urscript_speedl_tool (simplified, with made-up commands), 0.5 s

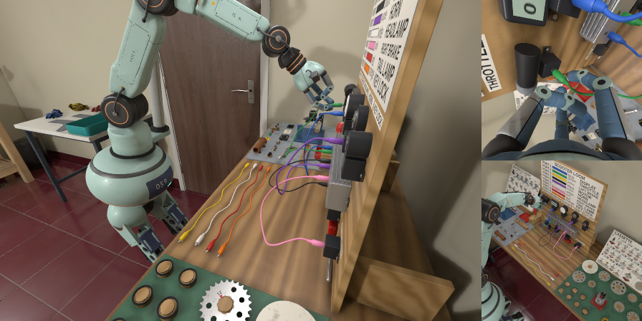R 283 176 690, 72 68 -11, -58 68 45, 29, tips 0 28 102, 17 10 147, -17 10 147. Base. Camera 1305, -2 48 88, 100 4 0

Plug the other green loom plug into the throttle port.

speedl(in_tool([0.002, 0.005, 0.005, 0.00, 0.00, 0.00]), a=5)
rq_move(203)
set_thumb([0.000, 0.000, 0.000])
set_index([0.000, 0.000, 0.000])
set_middle([0.000, 0.000, 0.000])
set_base([0.000, 0.000, 0.000])
